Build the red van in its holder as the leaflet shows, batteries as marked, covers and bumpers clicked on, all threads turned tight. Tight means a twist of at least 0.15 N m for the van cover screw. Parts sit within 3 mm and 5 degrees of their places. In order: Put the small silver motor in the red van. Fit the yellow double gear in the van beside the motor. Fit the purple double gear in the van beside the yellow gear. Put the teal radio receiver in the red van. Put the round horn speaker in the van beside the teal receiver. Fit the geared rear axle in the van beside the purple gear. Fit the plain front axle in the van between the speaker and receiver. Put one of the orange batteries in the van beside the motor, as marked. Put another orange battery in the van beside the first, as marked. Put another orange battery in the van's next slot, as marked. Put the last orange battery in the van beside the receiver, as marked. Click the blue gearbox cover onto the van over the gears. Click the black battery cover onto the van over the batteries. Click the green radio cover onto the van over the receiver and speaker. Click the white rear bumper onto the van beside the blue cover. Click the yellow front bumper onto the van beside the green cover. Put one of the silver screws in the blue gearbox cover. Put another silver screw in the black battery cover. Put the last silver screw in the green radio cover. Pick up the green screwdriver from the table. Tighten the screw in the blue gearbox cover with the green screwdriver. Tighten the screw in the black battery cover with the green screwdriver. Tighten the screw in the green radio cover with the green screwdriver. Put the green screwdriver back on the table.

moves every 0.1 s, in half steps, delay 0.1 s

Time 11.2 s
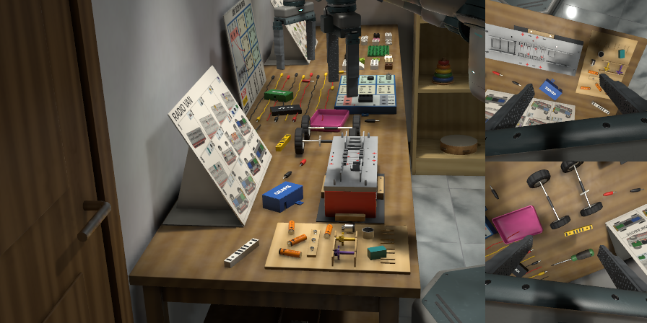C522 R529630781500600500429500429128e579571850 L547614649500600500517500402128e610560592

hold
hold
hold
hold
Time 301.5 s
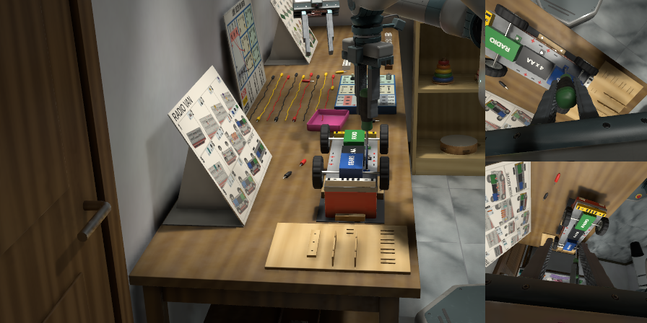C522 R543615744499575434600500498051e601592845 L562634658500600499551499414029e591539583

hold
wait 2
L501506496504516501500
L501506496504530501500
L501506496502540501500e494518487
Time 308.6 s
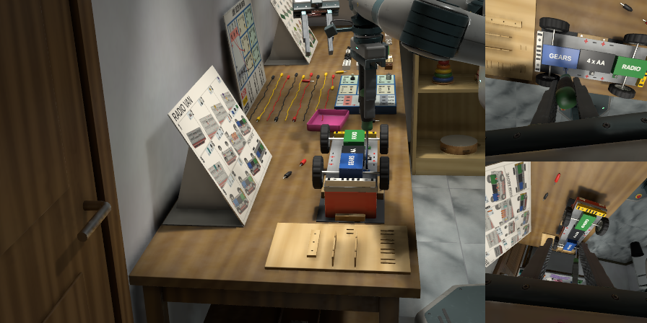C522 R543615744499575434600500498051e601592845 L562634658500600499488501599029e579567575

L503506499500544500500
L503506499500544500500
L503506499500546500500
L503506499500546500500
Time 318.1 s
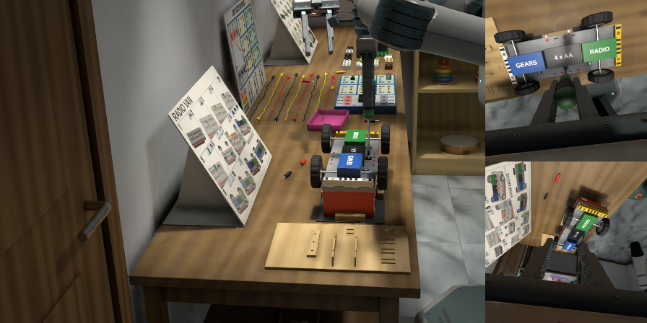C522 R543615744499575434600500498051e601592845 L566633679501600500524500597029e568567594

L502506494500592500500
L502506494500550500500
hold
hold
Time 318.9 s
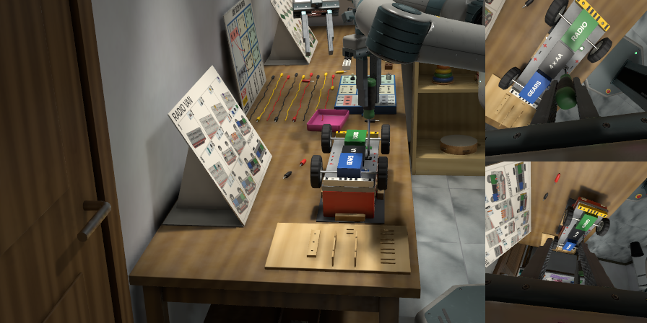C522 R543615744499575434600500498051e601592845 L567633679501600501581499559029e567572594

L503478497497486501500
L503486499500454500500
L500494500500412500500e509472499
L500498500500382500500
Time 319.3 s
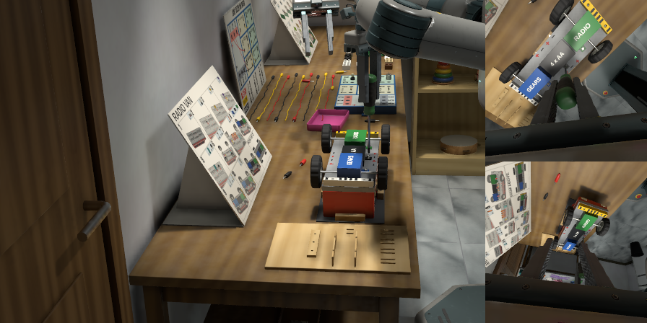C522 R543615744499575434600500498051e601592845 L567631679500600499577500564029e567569594

L500498500500372500500
L503498499499368502500e516460502
L501498498499368502500
L501498498499366502500e518456503
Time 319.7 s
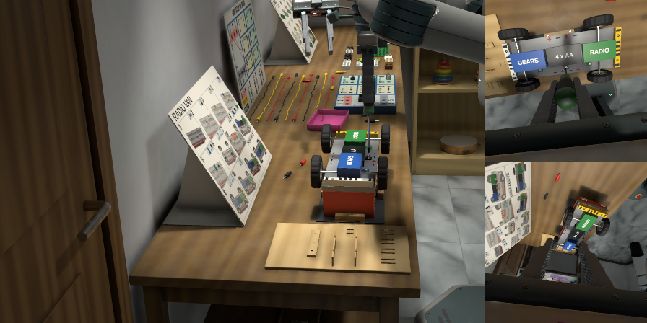C522 R543615744499575434600500498051e601592845 L566631679501600500510500600029e569563594

L501496498500368500500
L501496498500366500500e519458505
L501498498500368500500
L501498498500368500500e521456508
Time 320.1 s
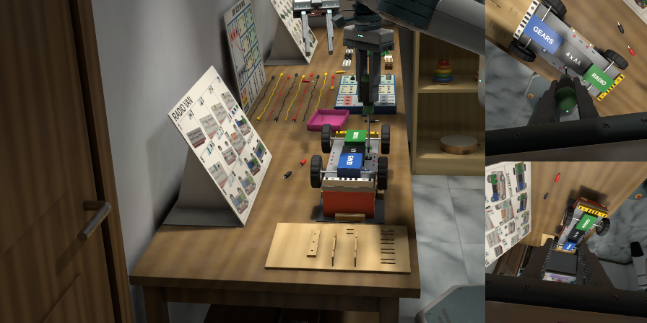C522 R543615744499575434600500498051e601592845 L566630679500600500444500583029e573556595

L501498496500368500500
L501498496500366500500e524452511
L501498496499366502500
L503498497498366499500
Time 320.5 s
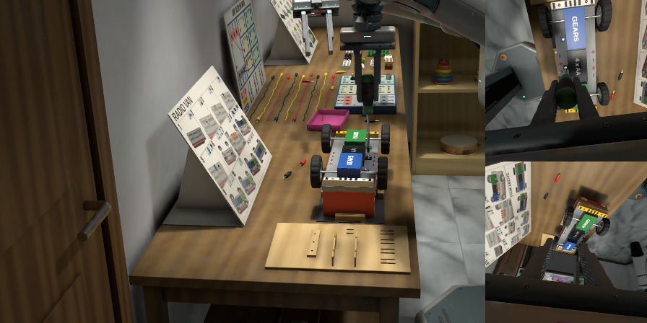C522 R543615744499575434600500498051e601592845 L566630679501600500400501508029e577548596

L503496497498368499500e525454518
L501498496500368500500
L501496496499368502500e530446522
L503498497499366502500
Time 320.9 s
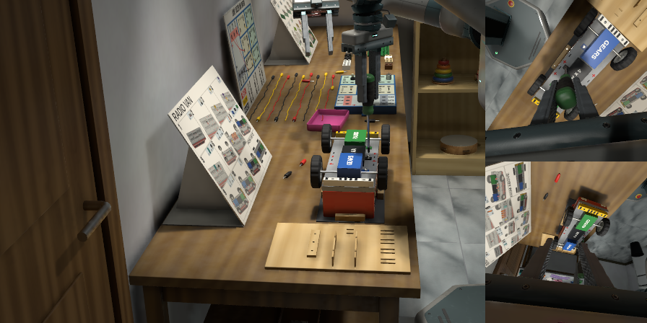C522 R543615744499575434600500498051e601592845 L566630678501600499425500434029e582539598

L503498497499366502500e533446531
L505498498500366500500
L503498497500368500500e537446537
L503496499500368500500
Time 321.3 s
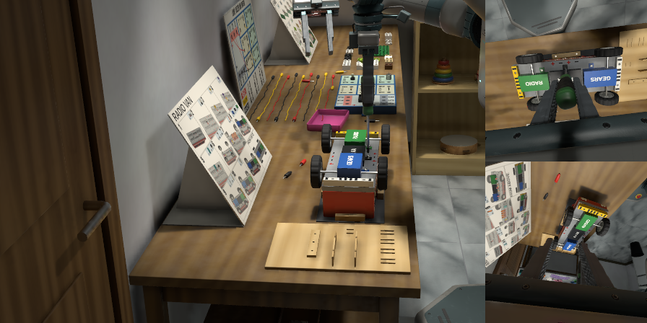C522 R543615744499575434600500498051e601592845 L566631678500600499495499400029e587530603

L503498499499374502500
L503504499499410502500
L503510497e501496513
L503514497e484516496
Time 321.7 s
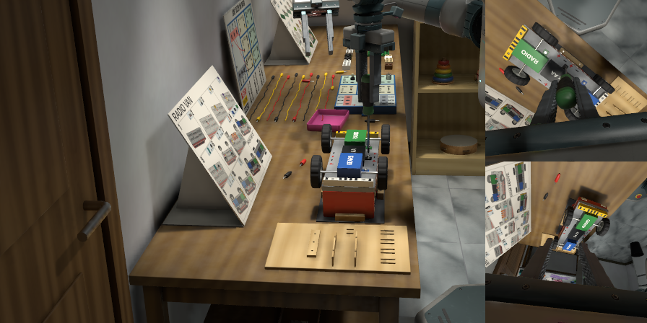C522 R543615744499575434600500498051e601592845 L566631678500600499562499422029e594521610

L501512496e478522490
L501510496
L503508497500500500500
L503508497
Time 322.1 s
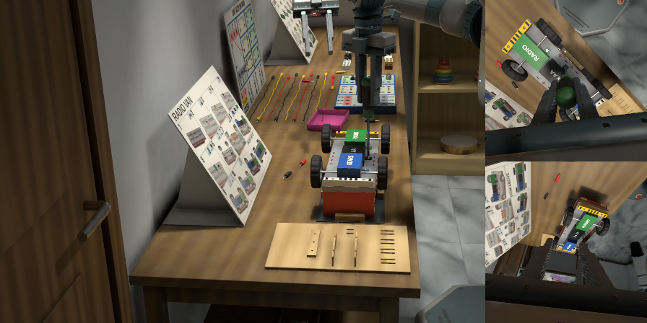C522 R543615744499575434600500498051e601592845 L566633678501600500567499426029e592523608

hold
hold
hold
L500506496500544500500
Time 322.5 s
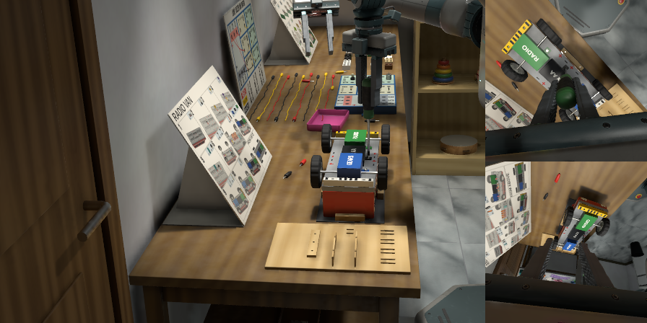C522 R543615744499575434600500498051e601592845 L567633679501600500567500426029e591524609

L500506496500590500500e467544473
L500506496500624500500
L500506496500634500500
L500506496500636500500e458562469
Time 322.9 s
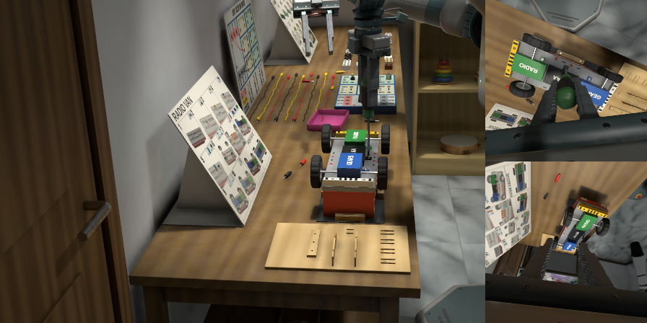C522 R543615744499575434600500498051e601592845 L566633679501600500524500403029e588529605

L499506497500636500500
L501506498500638500500e465556480
L501506498500638500500
L501506498502638501500e468554482
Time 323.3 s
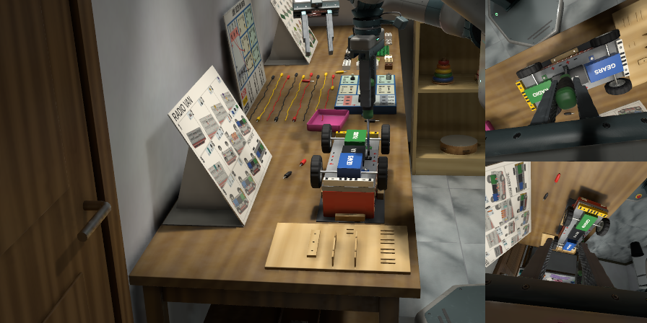C522 R543615744499575434600500498051e601592845 L566633679501600500447500415029e582539600

L501506498502638501500
L501506498502638501500
L501506498500636500500e472554490
L503506499500636500500
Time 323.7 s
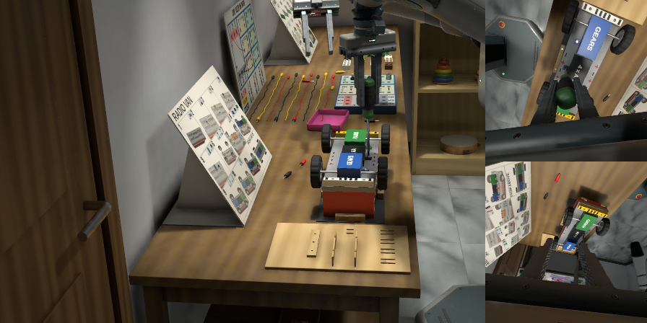C522 R543615744499575434600500498051e601592845 L566633679501600500402501480029e577547596

L503506499500636500500e477548494
L503506497502638501500
L503506497502638501500e479546492
L503506497502638501500
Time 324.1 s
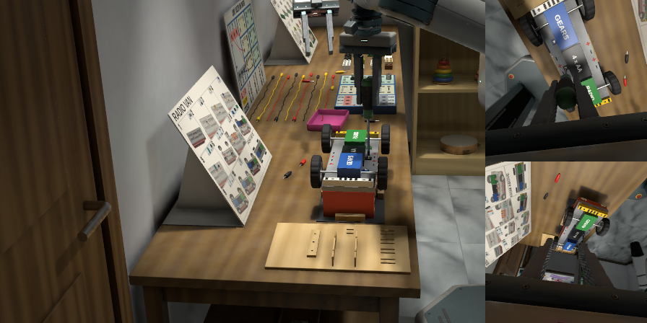C522 R543615744499575434600500498051e601592845 L566633679501600500417501556029e573555595

L503506497500638500500
L503506497500638500500e481546499
L503506497500638500500
L504506495500638500500
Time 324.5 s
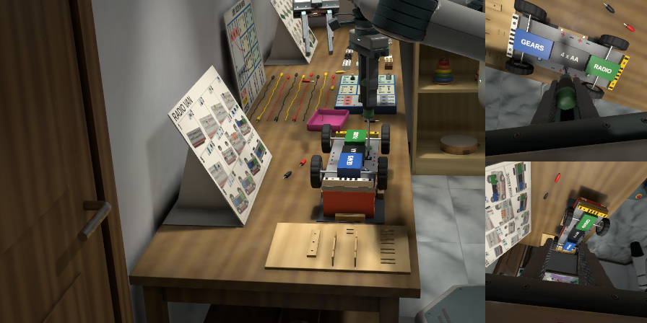C522 R543615744499575434600500498051e601592845 L566633679501600500484500599029e570562594

L504506495500638500500e484544498
L502506494500636500500
L502506494500630500500
L502506494500592500500e491530501
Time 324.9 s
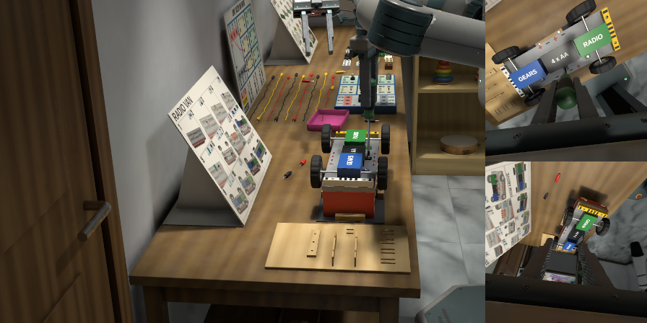C522 R543615744499575434600500498051e601592845 L567633679500600500552500586029e567569594

L501506496500550500500
hold
hold
hold
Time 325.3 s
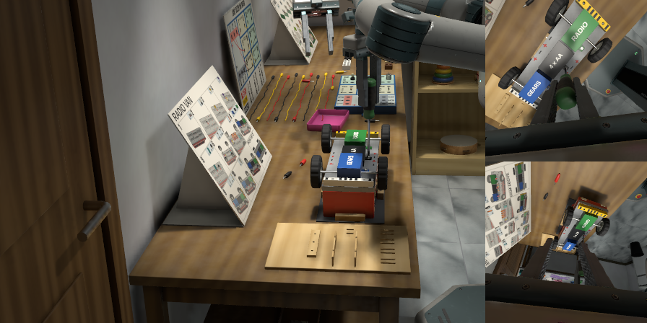C522 R543615744499575434600500498051e601592845 L567633679501600500581499559029e567572594

L501496496498496499500
L501486496500490500500
L503482497
L503478497499488502500
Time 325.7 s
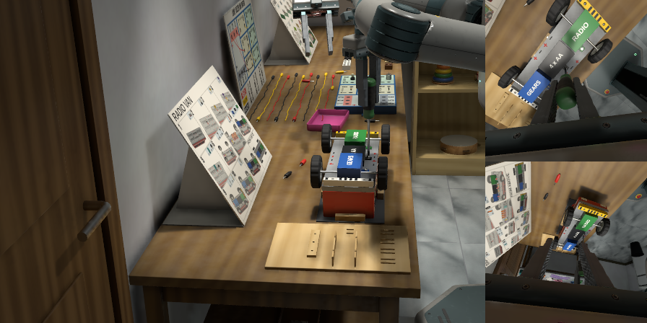C522 R543615744499575434600500498051e601592845 L566633679501600500579499561029e567572594

L503486499497454501500
L501492498497414501500e509468503
L500498500500382500500e513464500
L500498500500370500500
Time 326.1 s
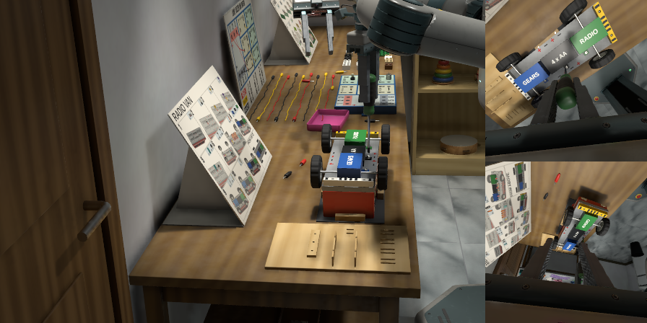C522 R543615744499575434600500498051e601592845 L567631679501600499563500578029e568568594

L503498499500368500500
L501498498499368502500e516460502
L501498498499368502500
L501498498499366502500e520456503
